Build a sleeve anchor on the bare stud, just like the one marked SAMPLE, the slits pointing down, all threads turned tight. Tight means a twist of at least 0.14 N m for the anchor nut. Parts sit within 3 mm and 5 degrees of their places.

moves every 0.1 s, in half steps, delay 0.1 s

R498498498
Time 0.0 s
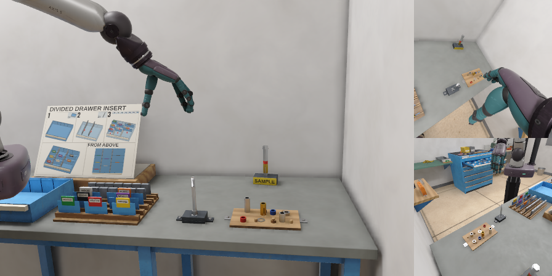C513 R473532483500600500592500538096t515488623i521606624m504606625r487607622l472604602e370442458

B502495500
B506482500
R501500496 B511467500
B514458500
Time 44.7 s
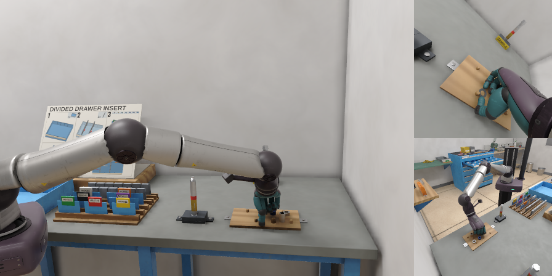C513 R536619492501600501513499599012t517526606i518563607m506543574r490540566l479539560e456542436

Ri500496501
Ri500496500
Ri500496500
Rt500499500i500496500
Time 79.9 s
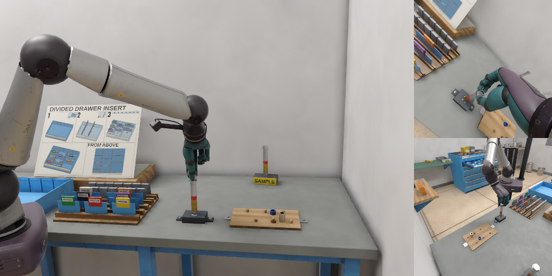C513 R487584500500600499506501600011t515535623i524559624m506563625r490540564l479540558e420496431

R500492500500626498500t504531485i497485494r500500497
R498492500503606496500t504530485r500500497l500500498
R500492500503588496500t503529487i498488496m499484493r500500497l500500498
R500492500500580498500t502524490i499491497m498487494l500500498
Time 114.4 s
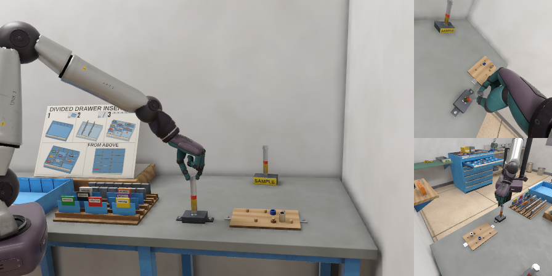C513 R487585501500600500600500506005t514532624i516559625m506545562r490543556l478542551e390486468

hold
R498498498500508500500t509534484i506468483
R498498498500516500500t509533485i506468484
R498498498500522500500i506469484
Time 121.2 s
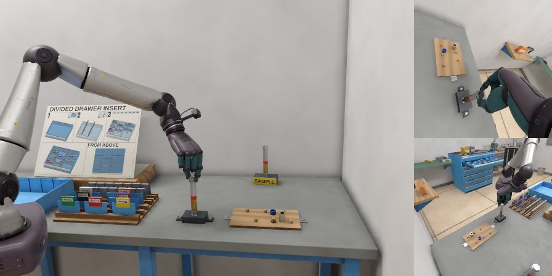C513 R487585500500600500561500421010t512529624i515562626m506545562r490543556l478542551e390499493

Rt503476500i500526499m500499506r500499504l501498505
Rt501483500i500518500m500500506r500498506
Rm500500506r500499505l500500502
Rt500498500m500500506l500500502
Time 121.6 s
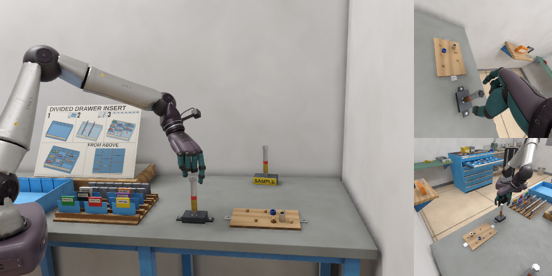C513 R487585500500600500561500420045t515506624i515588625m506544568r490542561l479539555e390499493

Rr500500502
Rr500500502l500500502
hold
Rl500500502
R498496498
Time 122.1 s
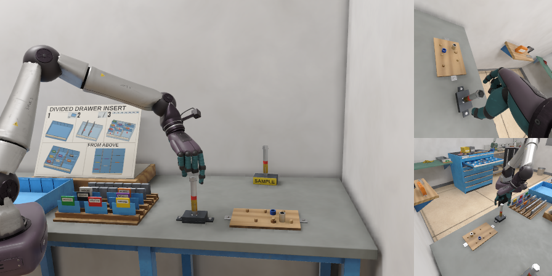C513 R487585500500600500561500420048t515504624i515589625m506544574r490541566l478539558e390499493

R498492498
R498484498l501500501
R497474495
R495458495
R489440492
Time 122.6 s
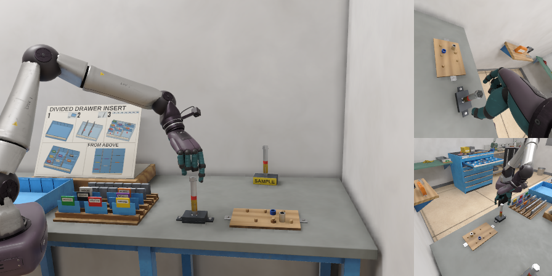C513 R487583500500600500561500420048t515504624i515589625m506544574r490541566l479539560e390498493

R482424489
R472416483
R469418481
R468430483
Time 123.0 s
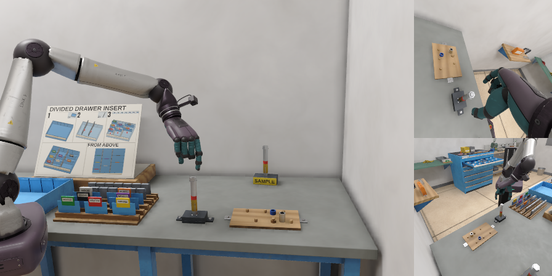C513 R484572499501600500561500421048t515504624i515589625m506544574r490541566l479539560e386494488

R472448483
R480464489
R485478490
R491486494
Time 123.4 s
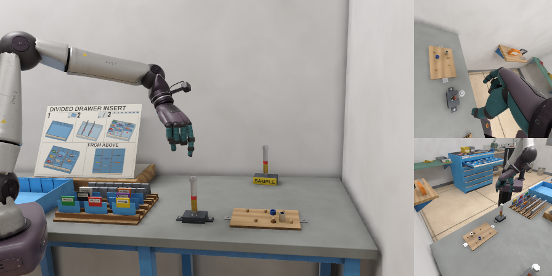C513 R480563497501600500561500420048t515504624i515589625m506544574r490541566l479539560e382490481

hold
hold
hold
hold
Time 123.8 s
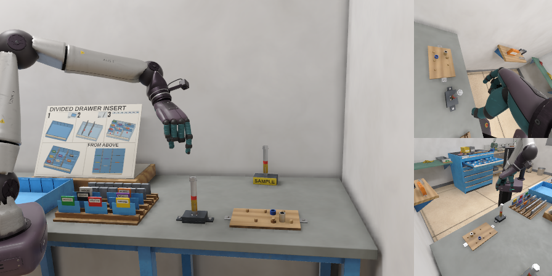C513 R479561496500600500561500420048t515504624i515589625m506544574r490541566l479539560e381489480

hold
hold
hold
R499500496
hold
hold
R501498496
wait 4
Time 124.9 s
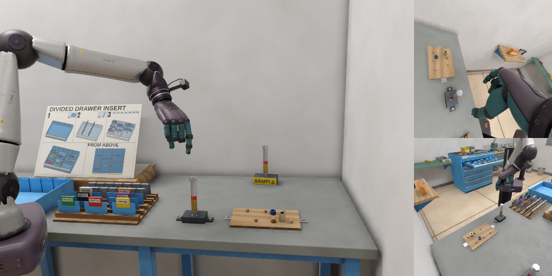C513 R479561496500600500561500420048t515504624i515589625m506544574r490541566l479539560e381489480

hold
hold
hold
hold
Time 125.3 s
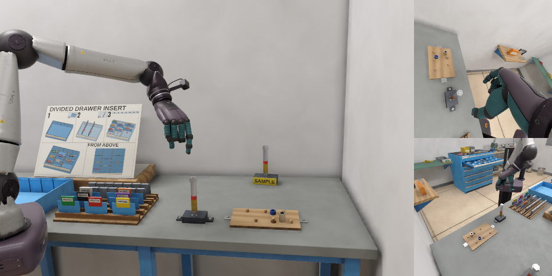C513 R479561496500600500561500420048t515504624i515589625m506544574r490541566l479539560e381489480

hold
hold
hold
hold
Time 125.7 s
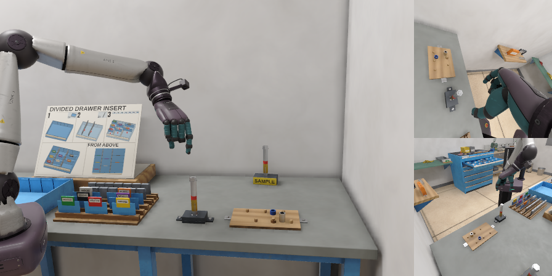C513 R479561496500600500561500420048t515504624i515589625m506544574r490541566l479539560e381489480

done
